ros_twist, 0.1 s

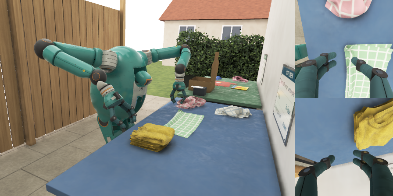R 332 -480 964, 66 1 -76, 14 98 13, 45, tips 0 -31 146, 12 31 147, -12 30 147. L 344 174 904, 1 1 -100, 100 -1 1, 36, tips 0 27 145, 12 -26 147, -12 -26 146. Base. Camera 761 -1164 1290, -43 87 -26, 89 45 4

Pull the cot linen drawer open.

right_twist: {linear: {x: -0.102, y: -0.047, z: -0.025}, angular: {x: 0.50, y: -0.24, z: -0.43}}
right_gripper: {position: 0.045}
right_thumb: {thumb_x: 0.000, thumb_y: 0.000, thumb_z: 0.000}
right_index: {index_x: 0.000, index_y: 0.000, index_z: 0.000}
right_middle: {middle_x: 0.000, middle_y: 0.000, middle_z: 0.000}
left_twist: {linear: {x: 0.000, y: 0.000, z: 0.000}, angular: {x: 0.00, y: 0.00, z: 0.00}}
left_gripper: {position: 0.036}
left_thumb: {thumb_x: 0.000, thumb_y: 0.000, thumb_z: 0.000}
left_index: {index_x: 0.000, index_y: 0.000, index_z: 0.000}
left_middle: {middle_x: 0.000, middle_y: 0.000, middle_z: 0.000}
cmd_vel: {linear: {x: 0.000, y: 0.000}, angular: {z: 0.00}}
